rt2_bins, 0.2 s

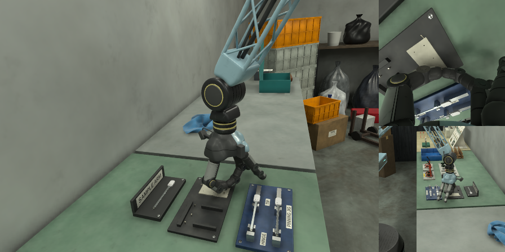R 716 -118 17, 0 0 -100, -45 -89 0, 0, tips 0 -11 157, 30 119 162, 0 8 159, -30 115 165. Camera 494 440 440, 47 -81 -36, -88 -48 -8

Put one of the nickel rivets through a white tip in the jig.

0 128 128 130 128 128 128 255 128 129 128 128 123 131 128 127 127 128 125 130
